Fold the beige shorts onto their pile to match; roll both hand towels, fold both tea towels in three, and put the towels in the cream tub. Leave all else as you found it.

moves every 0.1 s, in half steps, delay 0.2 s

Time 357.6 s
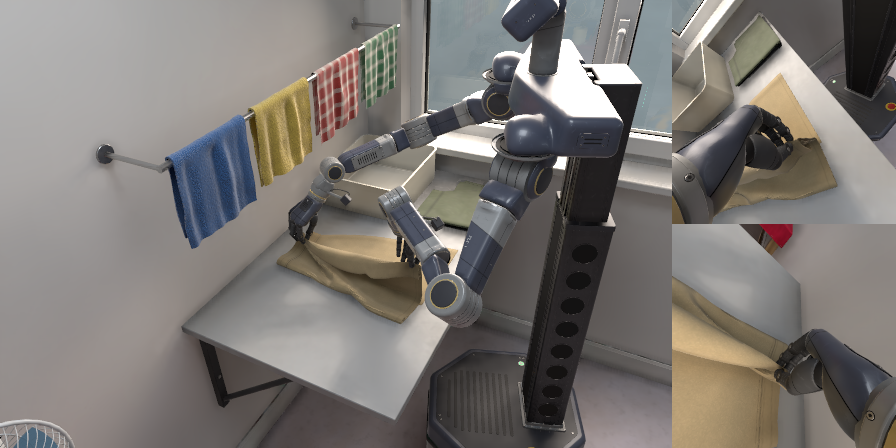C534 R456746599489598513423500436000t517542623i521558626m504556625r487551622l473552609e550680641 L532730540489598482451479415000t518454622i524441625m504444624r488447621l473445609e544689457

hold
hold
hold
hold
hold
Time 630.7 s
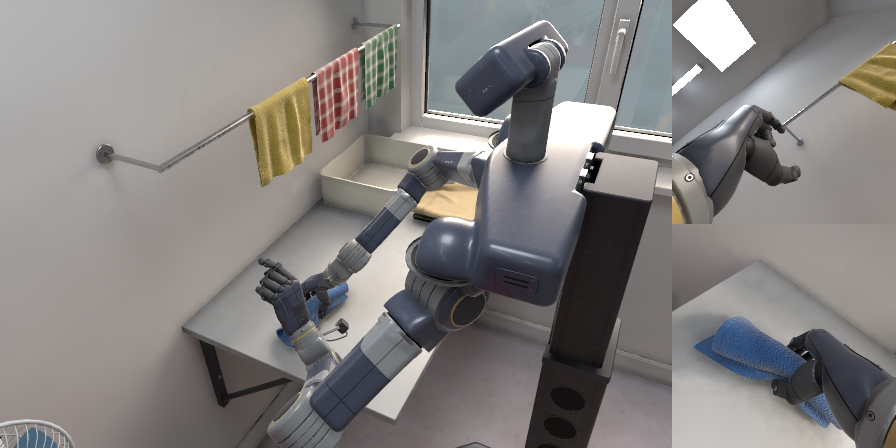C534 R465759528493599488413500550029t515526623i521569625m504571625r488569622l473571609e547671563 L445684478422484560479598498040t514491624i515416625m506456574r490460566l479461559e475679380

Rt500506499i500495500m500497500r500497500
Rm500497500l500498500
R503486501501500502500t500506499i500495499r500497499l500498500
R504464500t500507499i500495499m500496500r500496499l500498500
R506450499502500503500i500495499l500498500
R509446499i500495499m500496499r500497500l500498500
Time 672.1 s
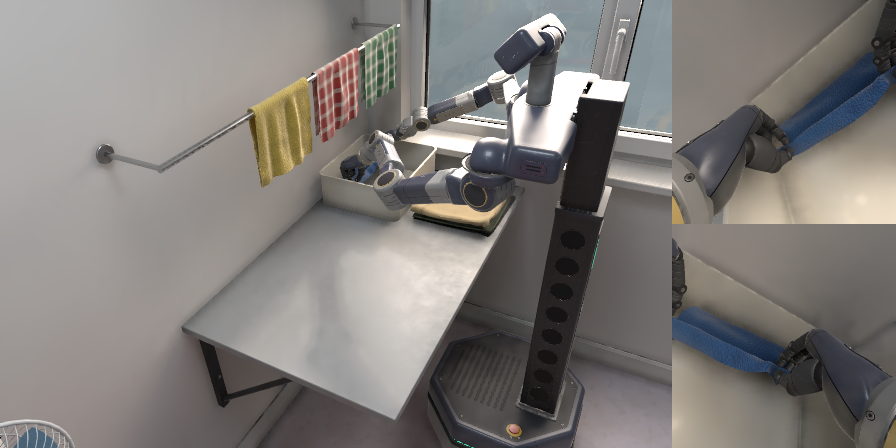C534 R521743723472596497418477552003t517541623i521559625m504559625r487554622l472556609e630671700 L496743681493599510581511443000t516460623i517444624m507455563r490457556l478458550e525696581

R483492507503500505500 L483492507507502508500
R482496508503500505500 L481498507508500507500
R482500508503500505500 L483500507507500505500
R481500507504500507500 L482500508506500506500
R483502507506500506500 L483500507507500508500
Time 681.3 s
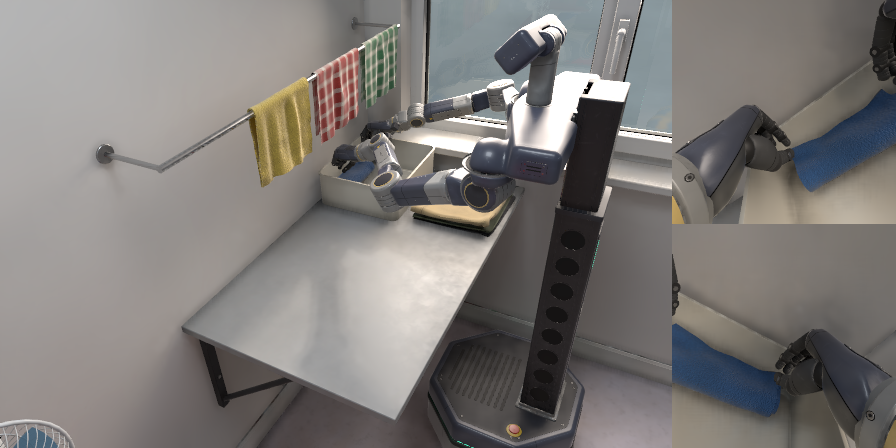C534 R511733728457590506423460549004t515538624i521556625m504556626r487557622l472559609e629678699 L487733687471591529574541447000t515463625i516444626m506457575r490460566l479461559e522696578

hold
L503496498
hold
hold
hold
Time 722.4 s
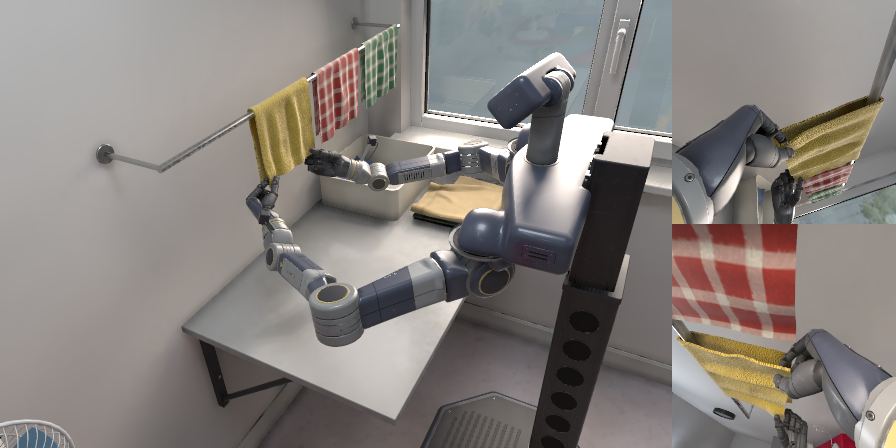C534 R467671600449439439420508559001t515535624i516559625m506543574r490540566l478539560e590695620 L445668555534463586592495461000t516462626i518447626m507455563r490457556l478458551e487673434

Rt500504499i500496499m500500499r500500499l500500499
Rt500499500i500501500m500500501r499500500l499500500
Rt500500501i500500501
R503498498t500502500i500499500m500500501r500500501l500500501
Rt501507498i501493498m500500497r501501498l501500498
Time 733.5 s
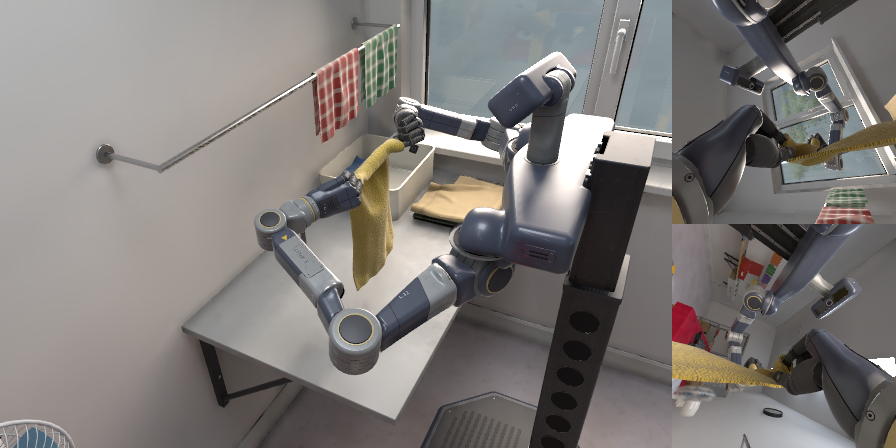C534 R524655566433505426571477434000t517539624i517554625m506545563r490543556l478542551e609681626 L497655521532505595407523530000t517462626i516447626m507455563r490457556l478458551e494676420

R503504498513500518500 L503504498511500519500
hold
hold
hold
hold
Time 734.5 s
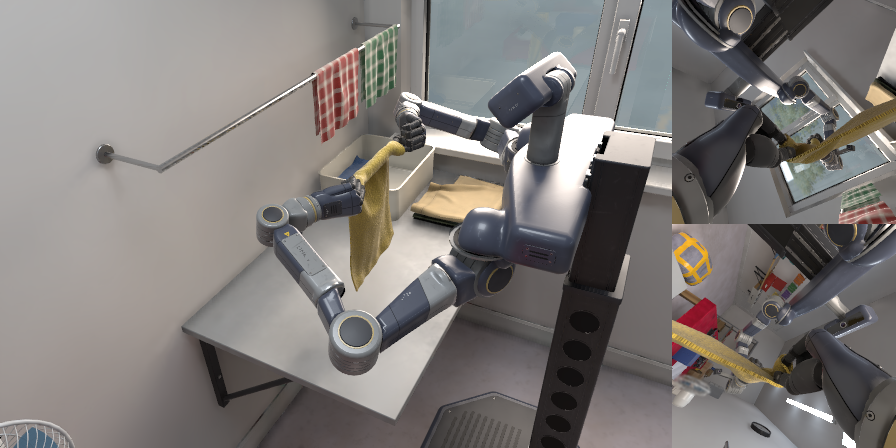C534 R524657566432500426574500432000t517539624i517554625m506545563r490543556l478542551e609681626 L498657521531500595405500531000t518462626i516447626m507455563r490457556l478458551e494677421

hold
hold
hold
hold
hold
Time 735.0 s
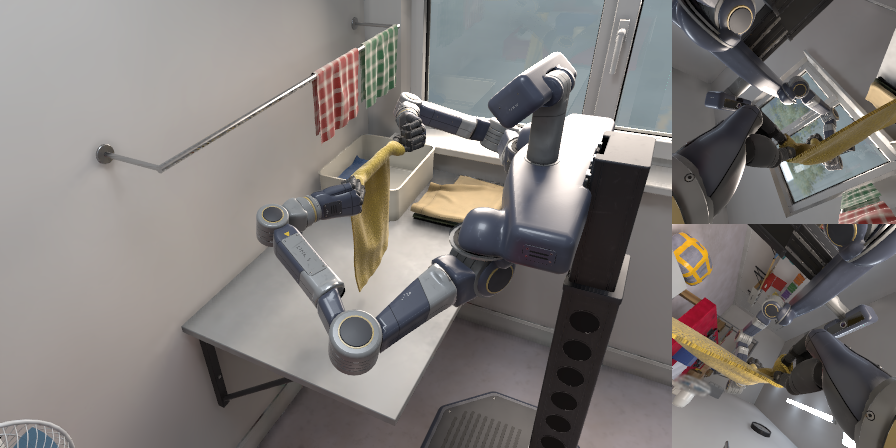C534 R524657566432500426574500432000t517539624i517554625m506545563r490543556l478542551e609681626 L498657521531500595405500531000t518462626i516447626m507455563r490457556l478458551e494677421

hold
hold
hold
hold
hold
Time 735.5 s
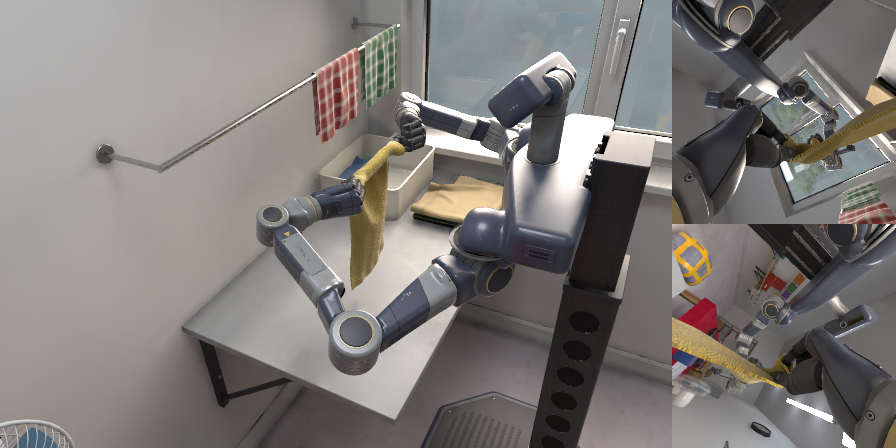C534 R524657566432500426574500432000t517539624i517554625m506545563r490543556l478542551e609681626 L498657521531500595405500531000t518462626i516447626m507455563r490457556l478458551e494677421

hold
hold
hold
hold
hold
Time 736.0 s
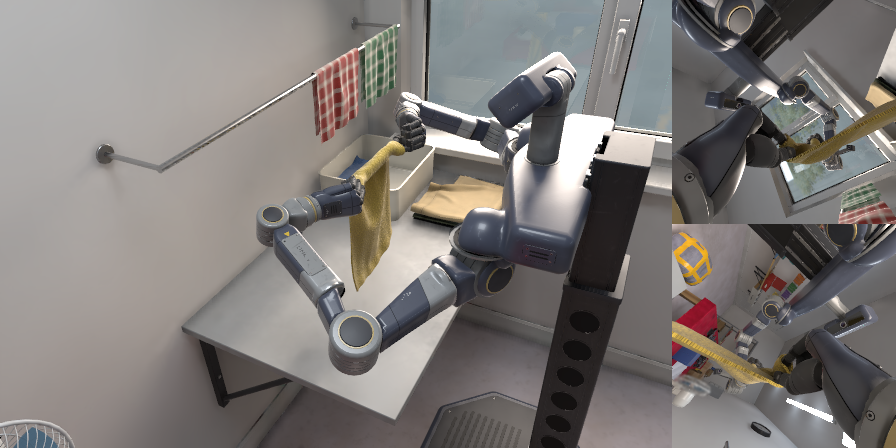C534 R524657566432500426574500432000t517539624i517554625m506545563r490543556l478542551e609681626 L498657521531500595405500531000t518462626i516447626m507455563r490457556l478458551e494677421

hold
hold
hold
hold
hold
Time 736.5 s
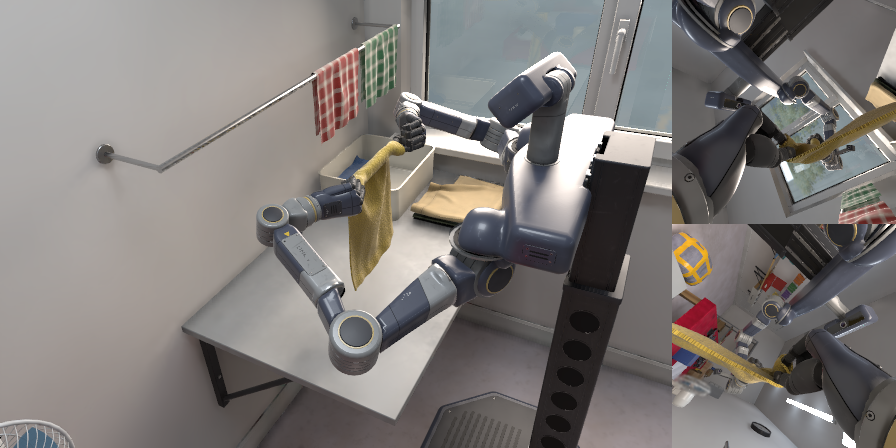C534 R524657566432500426574500432000t517539624i517554625m506545563r490543556l478542551e609681626 L498657521531500595405500531000t518462626i516447626m507455563r490457556l478458551e494677421

hold
hold
hold
hold
hold
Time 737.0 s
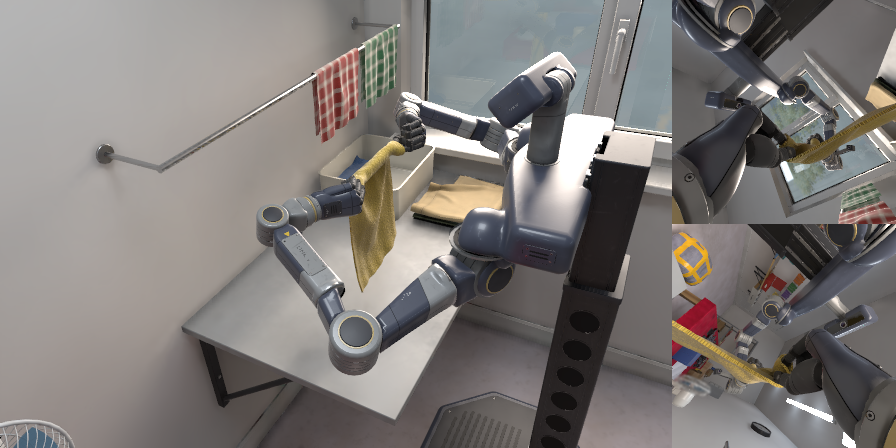C534 R524657566432500426574500432000t517539624i517554625m506545563r490543556l478542551e609681626 L498657521531500595405500531000t518462626i516447626m507455563r490457556l478458551e494677421

hold
hold
hold
hold
hold
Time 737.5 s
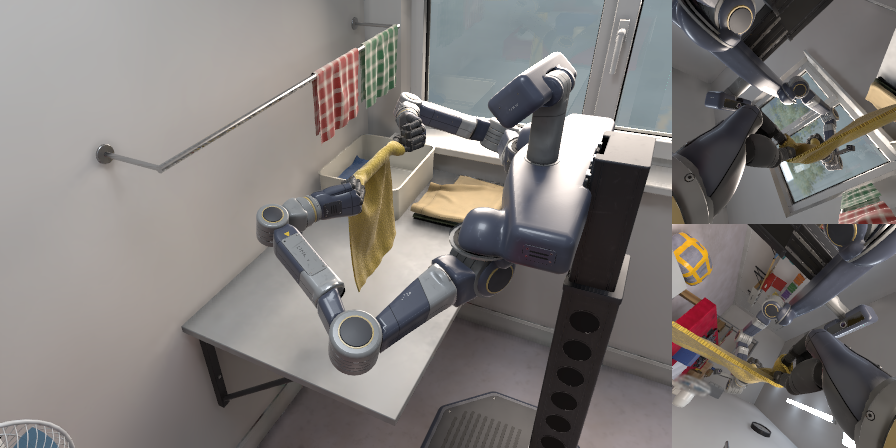C534 R524657566432500426574500432000t517539624i517554625m506545563r490543556l478542551e609681626 L498657521531500595405500531000t518462626i516447626m507455563r490457556l478458551e494677421

hold
hold
hold
R503504498508500514500 L503502498508500514500
R505506497516500528500 L505506497516500528500
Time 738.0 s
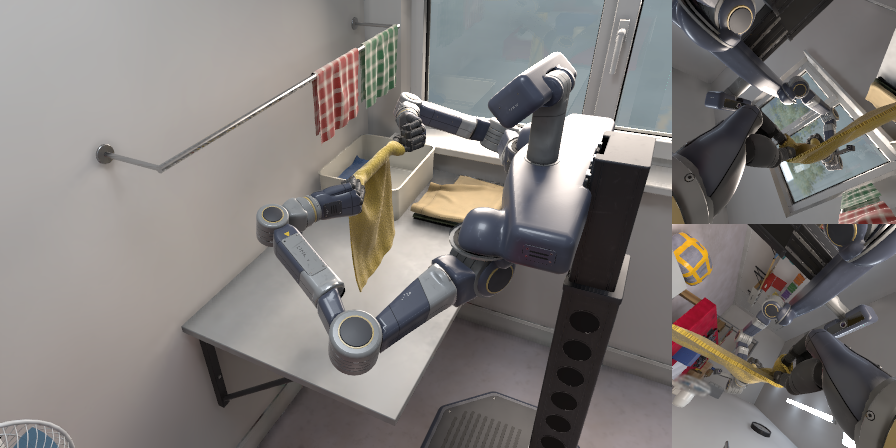C534 R524657566432500426574500432000t517539624i517554625m506545563r490543556l478542551e609681626 L498657521531500595405500531000t518462626i516447626m507455563r490457556l478458551e494677421

R505508497519500533500 L505508497519500533500
R505508497522500534500 L505508497519500533500e500500500
R506506499521500532500 L505508497519500533500e502502496
R506506499519500533500 L505506497519500533500e505504493
R505508497519500533500 L505506497519500533500
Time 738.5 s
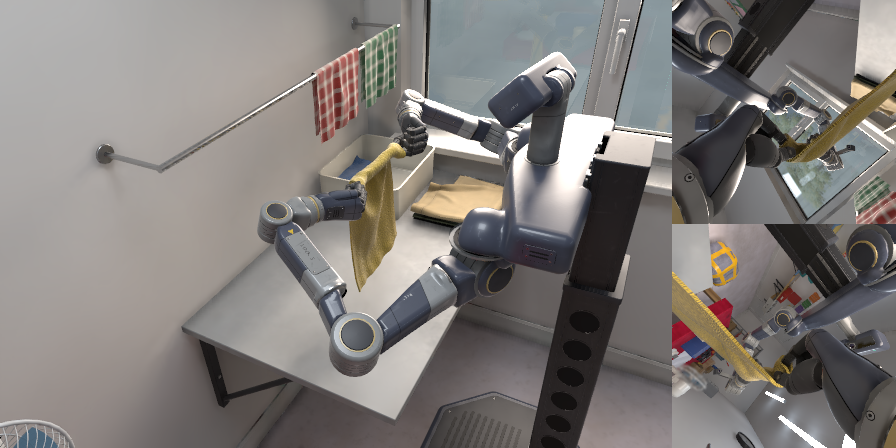C534 R525658566433494426571526434000t517539624i517554625m506545563r490543556l478542551e609682626 L498658520532495595408474529000t518462626i516447626m507455563r490457556l478458551e495678420

R505508497521500532500e504500500 L505506497519500533500
R505506497521500532500e512500500 L505506497521500532500
R505506497519500533500 L505506497519500533500
R505508497519500533500 L505506497519500533500
R505508497521500532500 L505508497519500533500
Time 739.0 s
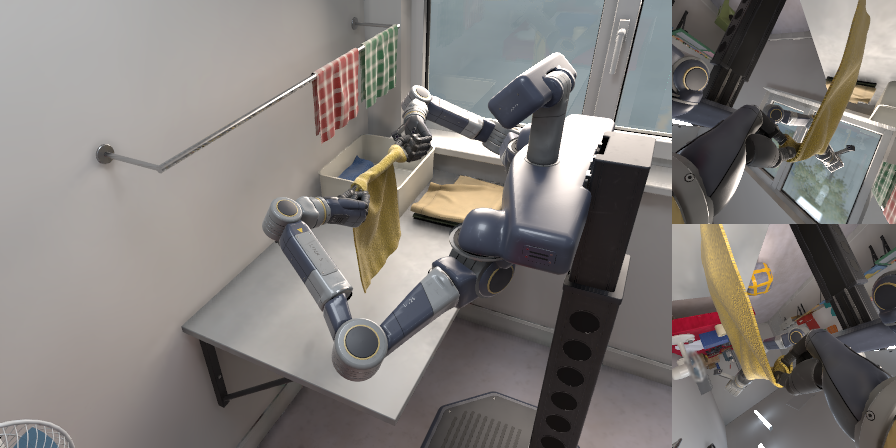C534 R526660565436488424557559442000t517539624i517554625m506545563r490543556l478542551e611683626 L499660520535487593421442521000t518462626i516447626m507455563r490457556l478458551e496680418

R505506497521500532500 L505508497519500533500
R505506497518500531500 L505506497519500533500
R505506497518500531500 L505506497519500533500
R503506498521500532500 L505506497518500531500
R503506498521500532500 L505506497518500531500
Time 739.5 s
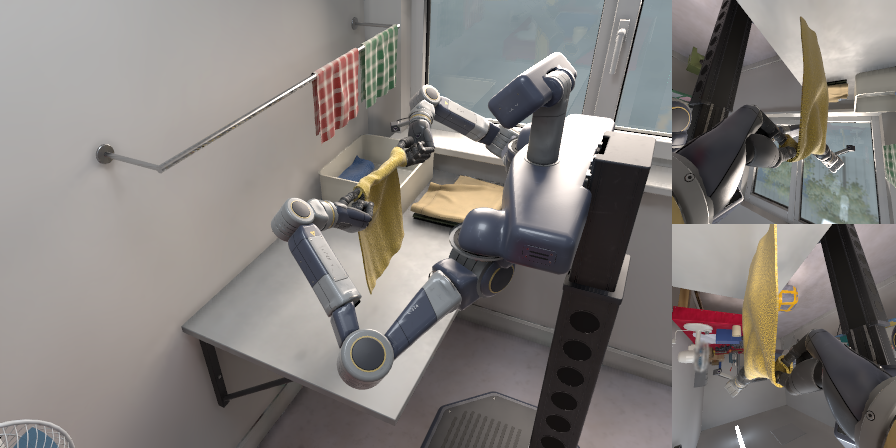C534 R527662565441482421534583456000t517539624i517554625m506545563r490543556l478542551e614687625 L500662519540482590444417508000t518462626i516447626m507455563r490457556l478458551e498684416

R505506497519500533500 L503506498519500533500e511516491
R505506497519500533500 L503508498519500533500
R506506499519502533500 L505506497519500533500
R505506497519500533500 L505506497519500533500
R505506497521500532500 L505506497519498533500
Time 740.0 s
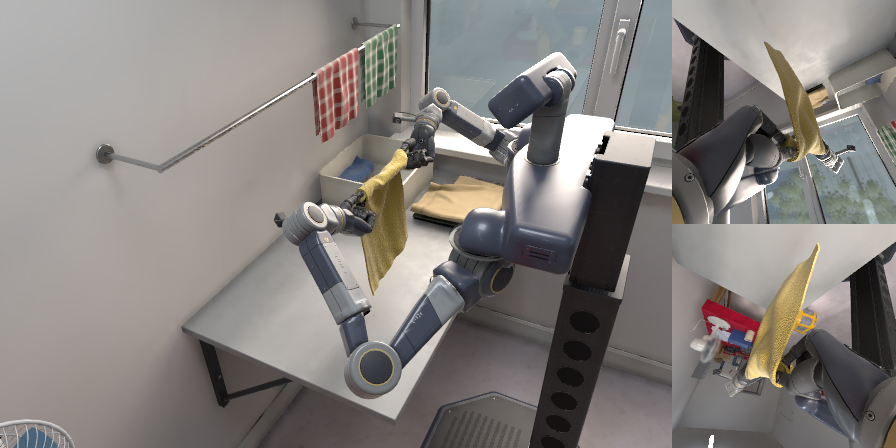C534 R528664564447480418506596473000t517539624i517554625m506545563r490543556l478542551e616692623 L501664519546479586473404492000t519462626i516447626m507455563r490457556l478458551e501689414

R503506498520500530500 L503506498519500533500
R503506498518500531500 L505506497519500533500
R503506498519500533500 L505506497521500532500
R505506497519500533500e515526487 L505506497520500530500
R505506497519502533500 L503504498518500531500
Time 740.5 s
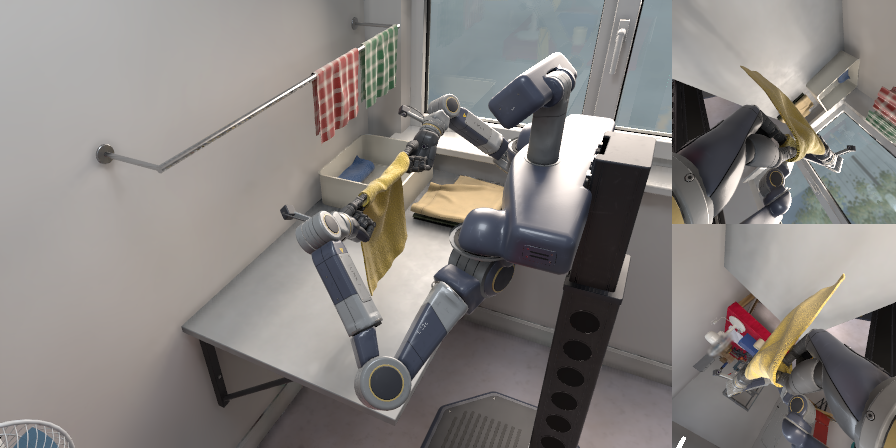C534 R529666564454479414475596490000t517539624i517554625m506545563r490543556l478542551e619699620 L502666518552480583504404474000t519462626i516447626m507455563r490457556l478458551e506697413

R506506499521502532500 L505504497519500533500
R506506499521500532500 L505506497519500533500
R505506497519500533500 L505506497519500533500
R503504498519500533500 L503506498519500533500
R505506497521500532500 L503504498519498533500e526532506
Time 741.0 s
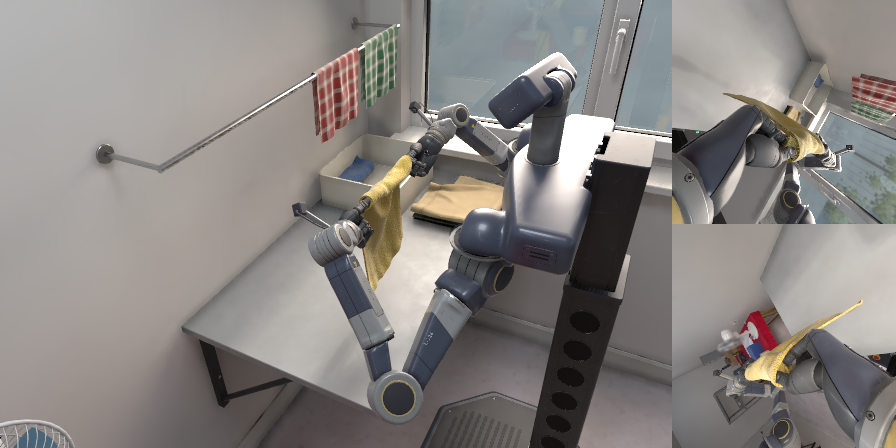C534 R530668563460482410446584508000t517539624i517554625m506545563r490543556l478542551e623708616 L503668518559482579533416457000t519462626i516447626m507455563r490457556l478458551e511707415

R505506497520500530500 L505504497519498533500
R505504497518500531500 L505506497521500532500
R505504497519500533500 L505506497520500530500
R505506497519500533500 L505504497518500531500
R505506497519500533500 L505504497519500533500
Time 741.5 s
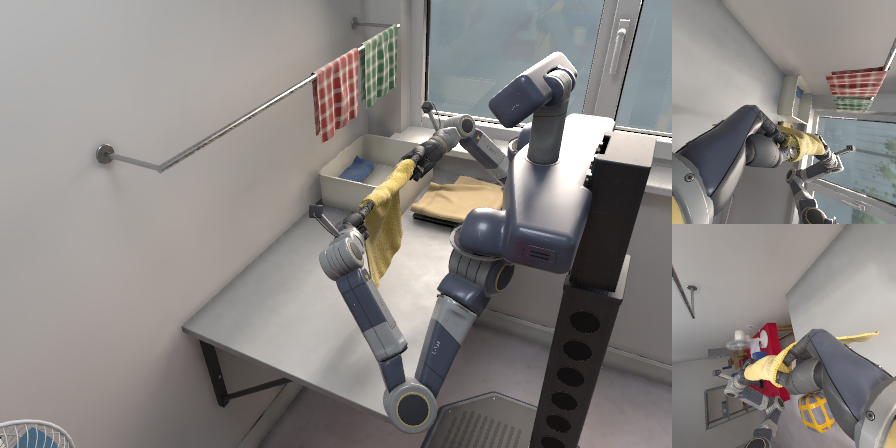C534 R531670563465487407423560521000t518539624i517554625m506545563r490543556l478542551e624718608 L504670517563487576556440443000t520462626i516447626m507455563r490457556l478458551e519717418

R505504497518500531500 L505504497518500531500
R503502498513502518500 L503502498511500519500
hold
R502500499500500500500 L502500499
hold
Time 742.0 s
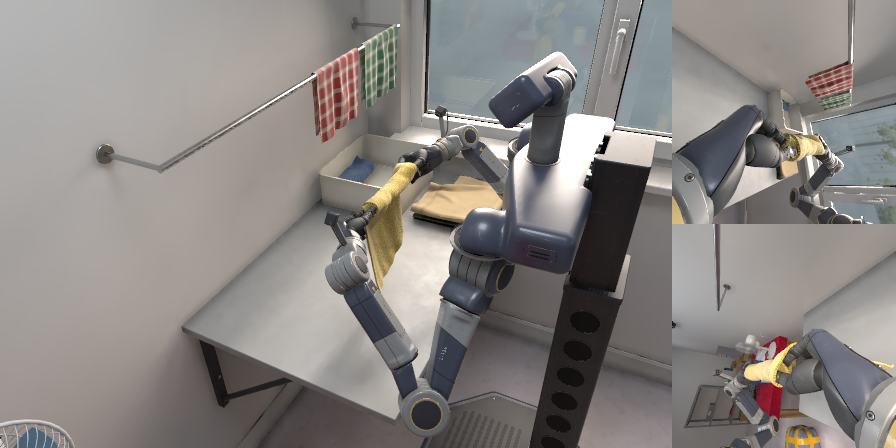C534 R532672562467493406410533529000t518539624i517554625m506545563r490543556l478542551e624727598 L505672517566493575569466436000t520462626i516447626m507455563r490457556l478458551e525726423

hold
hold
hold
hold
hold
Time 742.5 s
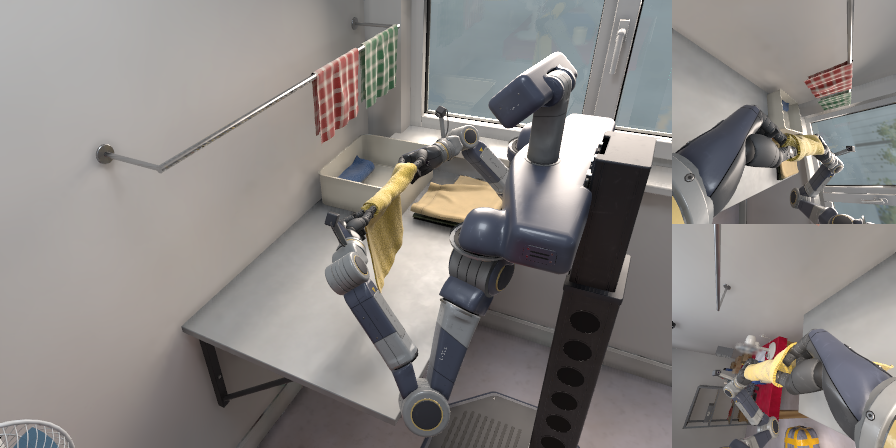C534 R532672562467493406410533529000t518539624i517554625m506545563r490543556l478542551e624727598 L505672517566493575569466436000t520462626i516447626m507455563r490457556l478458551e525726423

hold
hold
R501494502485500474500 L500494500485500474500
R499488503467500447500 L498490501469500446500
R498488501462500439500 L498488501462500439500
R497488499462500439500 L498488501462500439500
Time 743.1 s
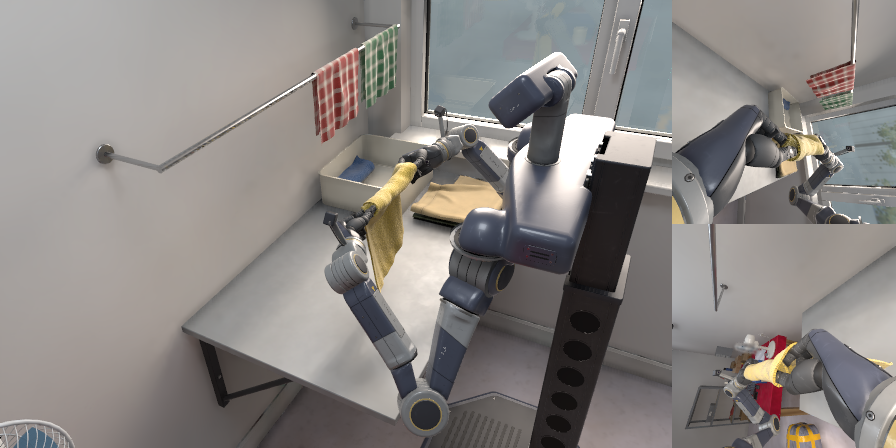C534 R532671562466491406413542527000t518539624i517554625m506545563r490543556l478542551e624725601 L505671517565490575566458437000t520462626i516447626m507455563r490457556l478458551e523724421

R497486502462500439500 L498486501464500438500
R498486501462500439500 L498486501464500438500e456428484
R498486501462500439500 L497486502464500438500e459430489
R498486501462498439500 L498486501464500438500e464436498
R497486502463498440500 L498486501465500439500e468444505
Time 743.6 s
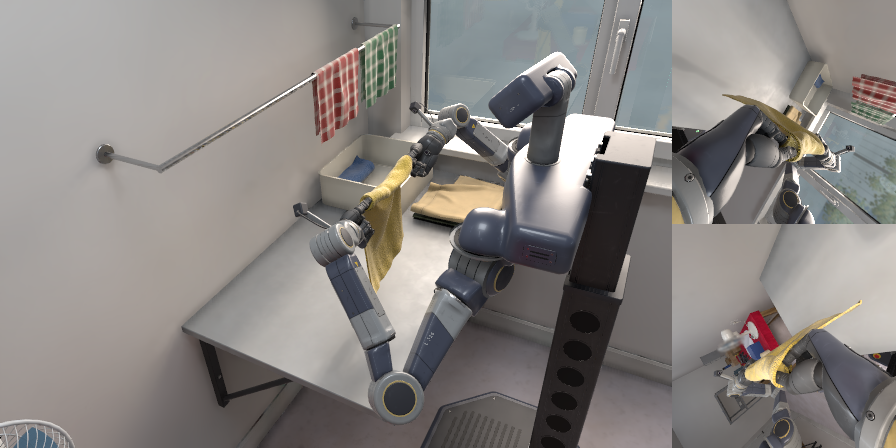C534 R530668563457481412455589503000t517539624i517554625m506545563r490543556l478542551e622705617 L503667517556481580524411462000t519462626i516447626m507455563r490457556l478458551e510704413

R497486502465500439500 L497486502465502439500e470448508
R498486501464500438500 L497486502464502438500
R497484502462500439500 L497484502464500438500
R497484502463500440500e481466511 L497484502465500439500
R497484502463500440500e484468509 L497482502465500439500
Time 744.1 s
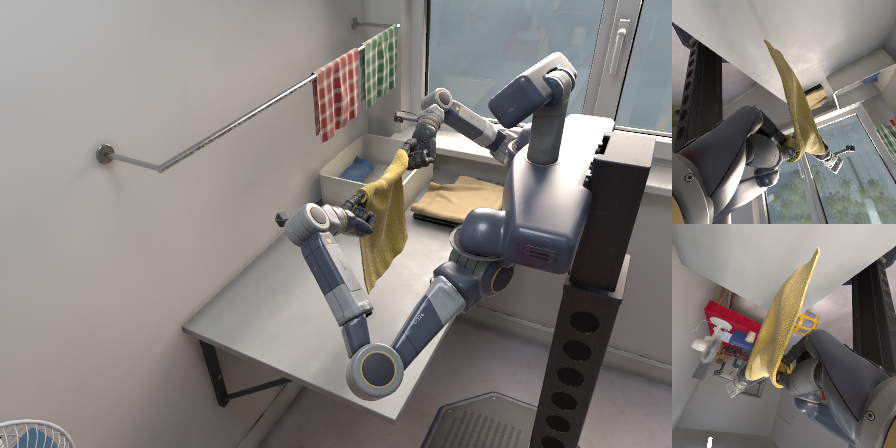C534 R528664564445481419512594469000t516539624i517554625m506545563r490543556l478542551e616691624 L502664518544480587466406495000t518462626i516447626m507455563r490457556l478458551e501688414

R497482502462500439500 L497482502464500438500
R496482505462500439500 L497484502464500438500
R495484503463500440500 L496484505465500439500
R495484503463500440500 L496484505465500439500
R495486503462500439500 L495486503464500438500e491488512
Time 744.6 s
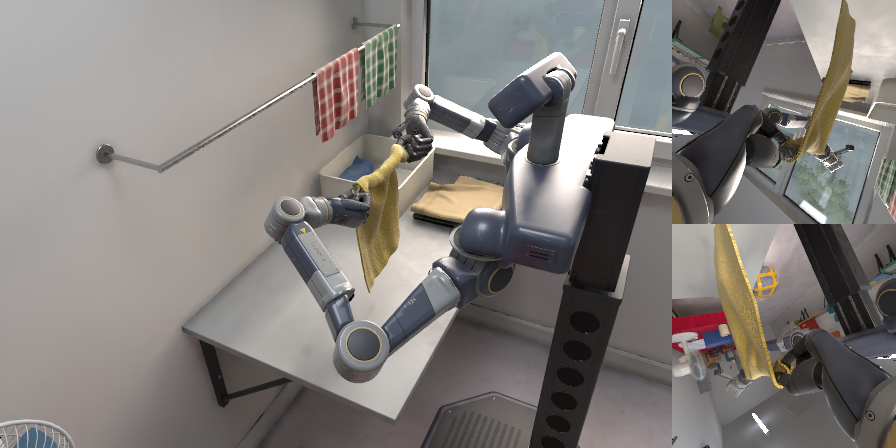C534 R526660565435489425559555441000t515539624i517554625m506545563r490543556l478542551e611683626 L500660520534488593419445522000t517462626i516447626m507455563r490457556l478458551e496680418

R495488503462500439500 L495486503464500438500e493490508
R495488503463500440500 L495488503465500439500e496492505
R495488503463500440500 L493490504465500439500
R495488503463500440500e507498500 L493488504465500439500
R494490506463500440500e512498500 L493490504465500439500
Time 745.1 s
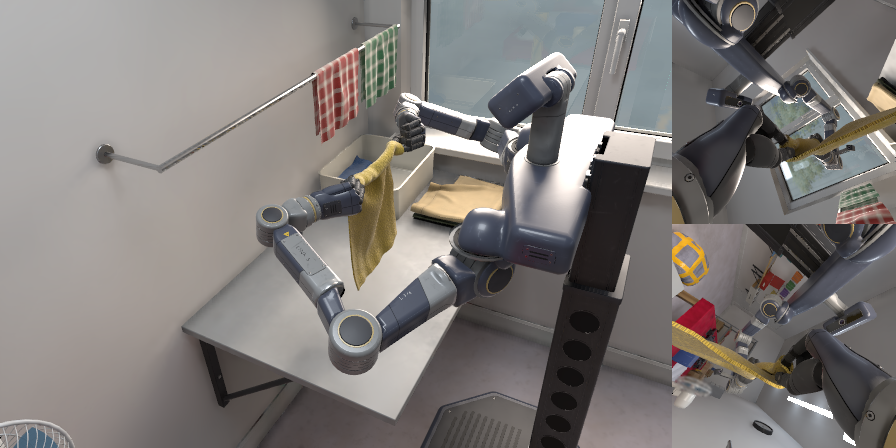C534 R524657567432502426573491433000t514540624i517554625m506545563r490543556l478542551e608681626 L497656521531502595405509531000t516462626i516447626m507455563r490457556l478458551e494676420

R494490506463500440500e512498500 L495490503465500439500
R493492504463500440500 L495490503464500438500
R493492504463500440500 L493492504464500438500
R493492504463502440500 L493492504465500439500e512490481
R493492504465502439500 L493494504465500439500e512484481
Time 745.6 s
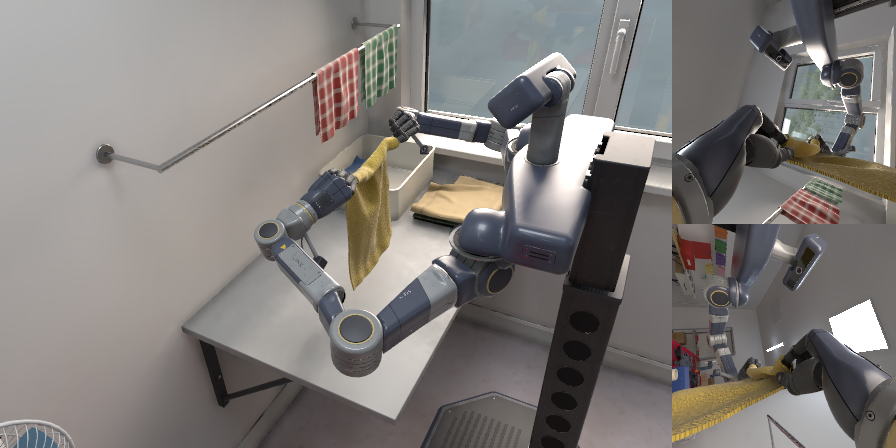C534 R522654568438515423549431447000t513540624i517553625m506545563r490543556l478542551e611681626 L495654522537515592430570517000t516462626i516447626m507455563r490457556l478458551e495676419

R493494504465500439500 L493494504465500439500e512478481
R494496506462500439500 L493496504463500440500
R494496506465502444500 L493496504465498444500
R497498502478502466500 L497496502480498465500
R502498499494500490500i501491497
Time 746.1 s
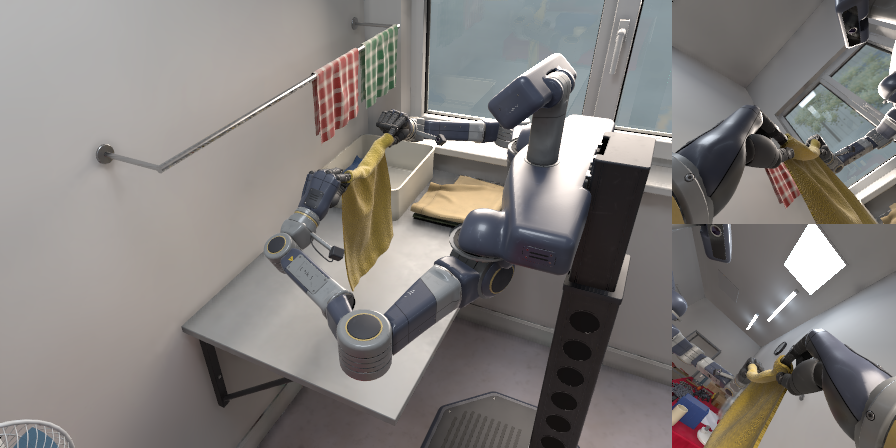C534 R519653569449521417497403477000t512540624i517553625m506545563r490543556l478542551e619678626 L493653524548521585482597487000t515462626i516447626m507455563r490457556l478458551e499671413

R502498499 L500500500
hold
R502500499t504510497
Ri501491497
L505498497
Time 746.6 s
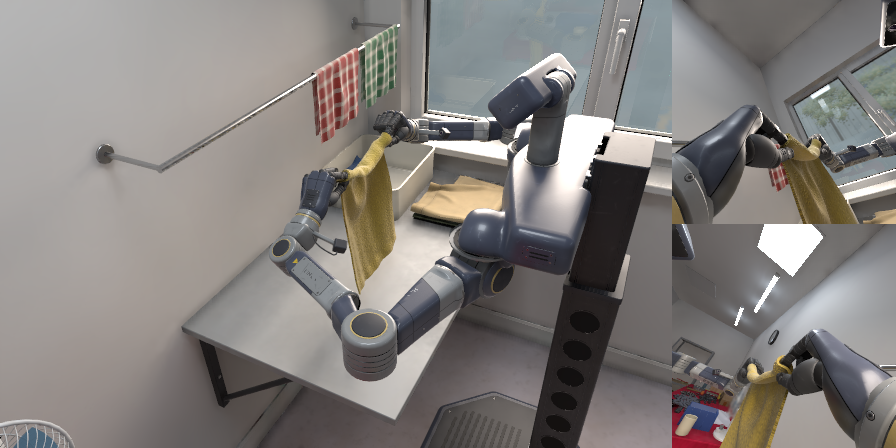C534 R519653570452521415482403486000t512539624i517553625m506545563r490543556l478542551e621676626 L492653524551520584497597478000t515462626i516447626m507455563r490457556l478458551e501669411

Rt505511497
Ri502491496
Rt505512496
Ri502490496
hold
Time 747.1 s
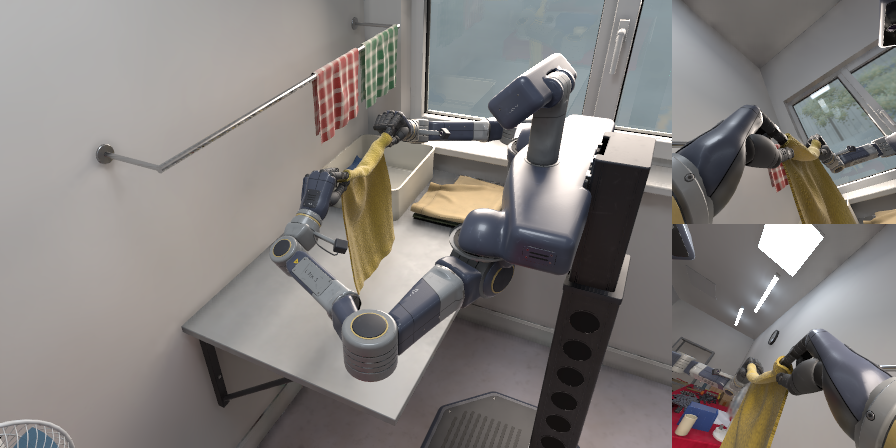C534 R519653570452521415482403486000t511539624i517552625m506545563r490543556l478542551e621676626 L492653524551520584497598478000t515462626i516447626m507455563r490457556l478458551e501669411

hold
hold
hold
hold
hold
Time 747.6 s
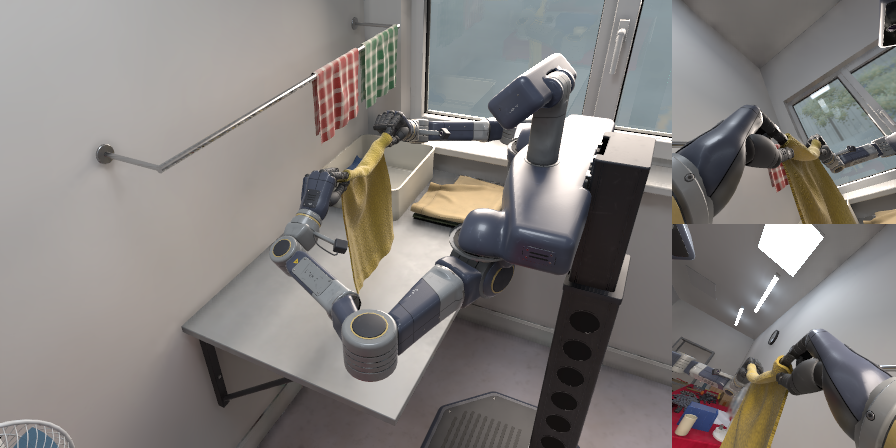C534 R519653570452521415482403486000t512539624i517552625m506545563r490543556l478542551e621676626 L492653524551520584497598478000t515462626i516447626m507455563r490457556l478458551e501669411

hold
hold
hold
hold
hold
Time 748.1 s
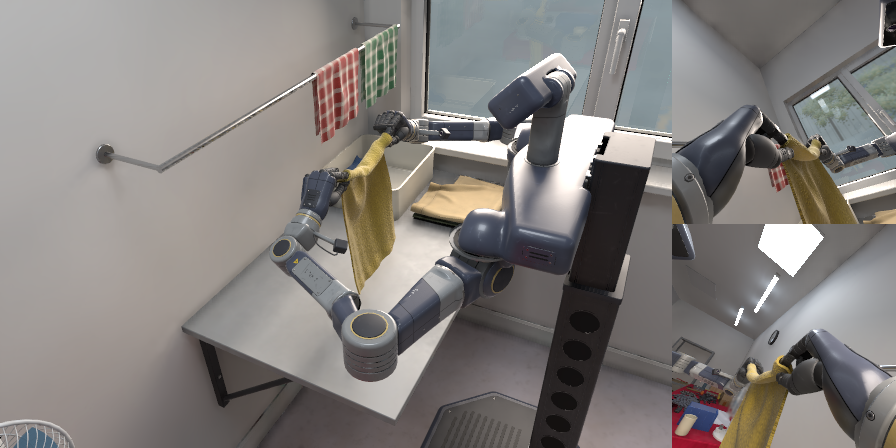C534 R519653570452521415482403486000t512539624i517552625m506545563r490543556l478542551e621676626 L492653524551520584497598478000t515462626i516447626m507455563r490457556l478458551e501669411

hold
hold
hold
hold
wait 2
L503500498502500503500
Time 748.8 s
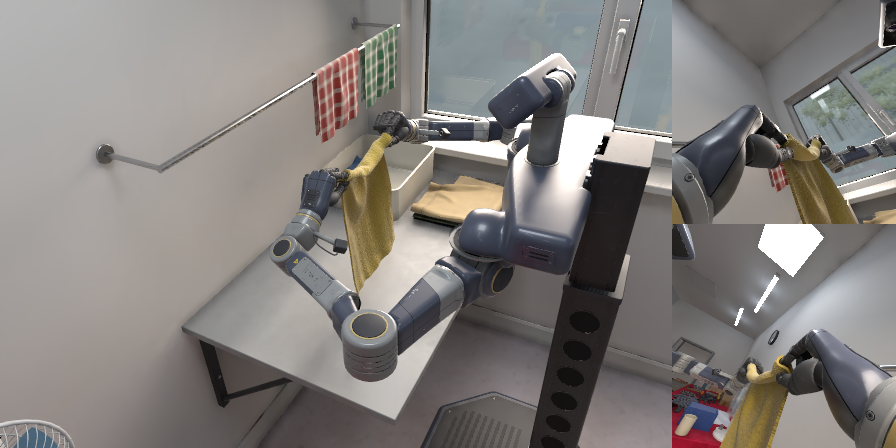C534 R519653570452521415482403486000t512539624i517552625m506545563r490543556l478542551e621676626 L492653524551520584497598478000t515462626i516447626m507455563r490457556l478458551e501669411

R504500500 L505502497511500519500
R506502499 L506502494521500536500
R506504499 L506504494526500545500
R505504497 L507504496527500547500e482514524
R507504496e504498500 L507504496527500547500
R507504496e504496500 L507504496527500547500
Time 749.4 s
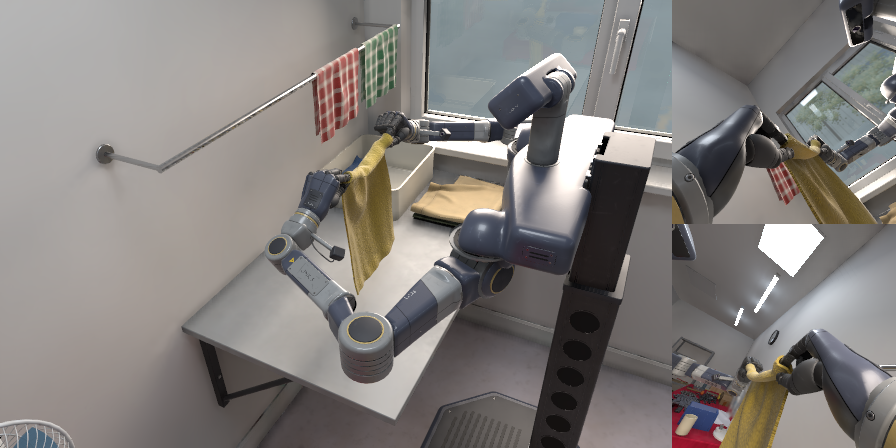C534 R519654570452521415482403486000t512539624i517552625m506545563r490543556l478542551e621676626 L493654523546520587474596491000t515462626i516447626m507455563r490457556l478458551e499673414

R505504497 L507504496526502545500
R505504497 L507504496526502545500
R505502497 L507504496529500546500
R505502497 L507504496529500546500
R505504497 L505504497526500545500
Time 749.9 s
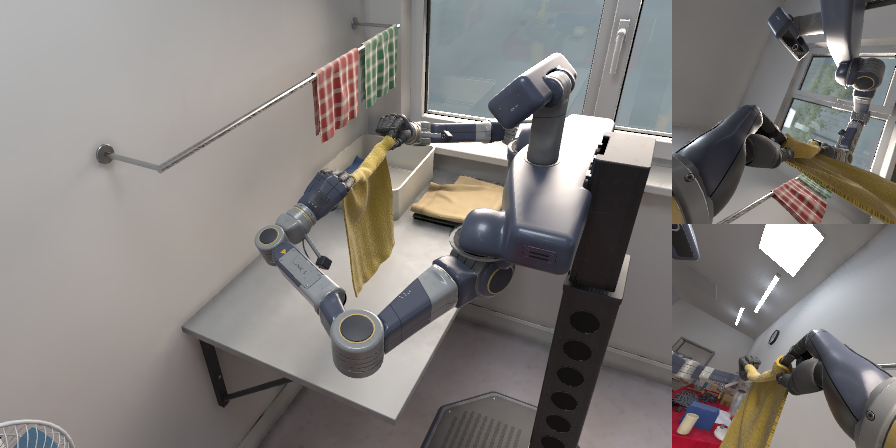C534 R520655569452521415482403486000t512539624i517552625m506545563r490543556l478542551e622676626 L494655523538516591435575514000t515462626i516447626m507455563r490457556l478458551e495676419

R505504497 L505506497526500545500
R505504497 L508506498526500545500e495494507
R505504497502500503500 L507504496526500545500
R507504496511500519500 L507504496527500547500
R507504496520500535500 L505506497527500547500
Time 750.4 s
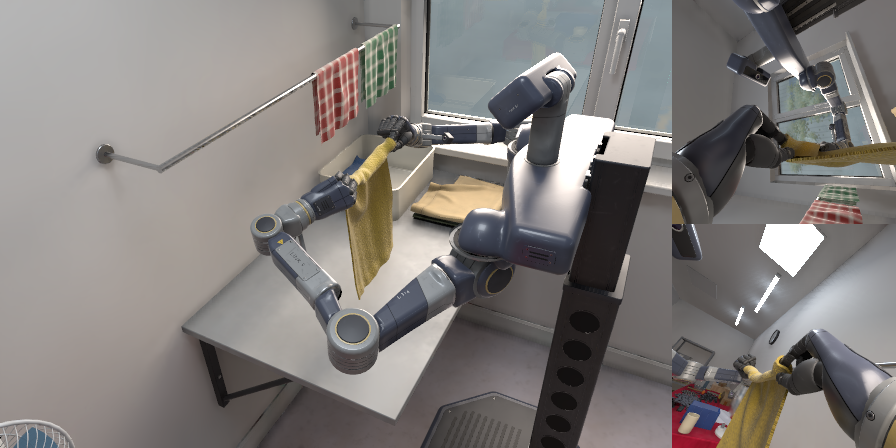C534 R521656569452521415482403486000t512539624i517552625m506545563r490543556l478542551e623677625 L495656522532506594410534528000t516462626i516447626m507455563r490457556l478458551e493677422

R507502496524500542500 L505506497526500545500
R507504496527500542500 L505504497526500545500
R507504496528500544500 L505504497526500545500
R506504494525500543500 L505506497526500545500e502500496
R507504496525500543500 L505506497527500547500
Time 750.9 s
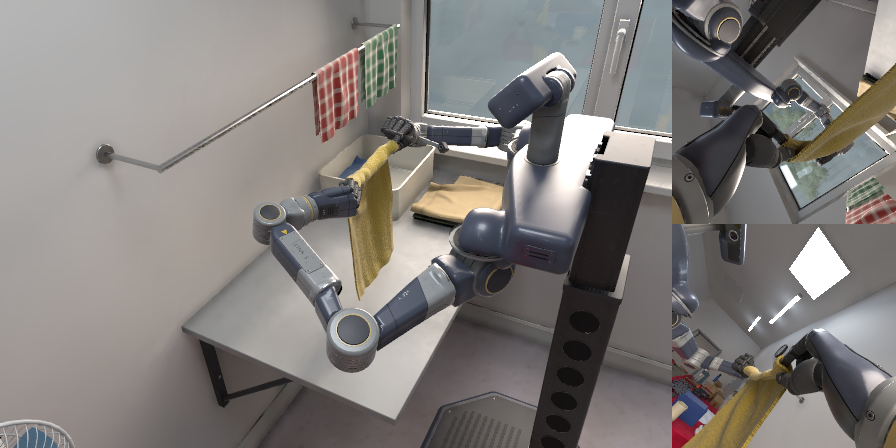C534 R522658568445520419512406469000t512539624i517553625m506545563r490543556l478542551e619682625 L496658522531496595406484530000t516462626i516447626m507455563r490457556l478458551e493678422

R507504496527500542500 L505504497527500547500
R507504496527500542500e476496502 L505504497526500545500
R505504497527498542500e483496503 L505506497526500545500
R507504496527498542500 L502504496526500545500
R506506494525500543500 L502504496527498547500
